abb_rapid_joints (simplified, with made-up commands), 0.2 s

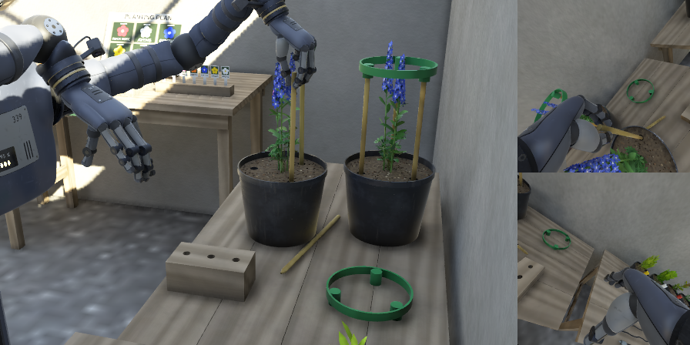R joints 115 36 -81 124 84 -97 86, 433 -83 355, 0 0 -100, 100 0 0, 96, tips 15 -12 123, 21 106 124, 4 106 125, -13 107 122, -28 104 102. L joints 106 62 -69 86 83 -93 14, 562 392 405, -4 6 -100, -99 14 5, 6, tips 15 -36 125, 25 -57 125, 7 -56 125, -10 -43 56, -22 -41 51. Torso joints 574. Base. Camera 981 -790 686, -36 86 -37, 92 39 0
T_ROB_R: MoveAbsJ [115.5,36.2,-80.6,123.7,83.7,-97.3,86.3], v10, fine, tool0;
T_ROB_R: g_MoveTo 96.0;
T_ROB_R: Set_thumb [14.9,-12.0,123.1];
T_ROB_R: Set_index [21.1,105.7,124.2];
T_ROB_R: Set_middle [4.0,106.3,125.3];
T_ROB_R: Set_ring [-12.5,106.7,121.6];
T_ROB_R: Set_little [-28.1,104.4,102.2];
T_ROB_L: MoveAbsJ [105.6,61.8,-69.3,85.5,83.0,-92.6,13.6], v10, fine, tool0;
T_ROB_L: g_MoveTo 5.5;
T_ROB_L: Set_thumb [15.2,-36.3,124.6];
T_ROB_L: Set_index [24.6,-57.2,125.4];
T_ROB_L: Set_middle [6.7,-56.4,124.9];
T_ROB_L: Set_ring [-10.1,-42.6,55.9];
T_ROB_L: Set_little [-21.8,-41.4,50.8];
Set_torso [573.8];
Set_base [0.0,0.0,0.0];

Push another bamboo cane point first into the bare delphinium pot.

T_ROB_L: g_MoveTo 11.5;
T_ROB_L: Set_thumb [15.2,-32.8,124.6];
T_ROB_L: Set_index [24.6,-60.8,125.4];
T_ROB_L: Set_middle [6.7,-61.0,125.0];
T_ROB_L: Set_ring [-10.2,-42.9,55.8];
T_ROB_L: Set_little [-21.4,-41.4,50.7];
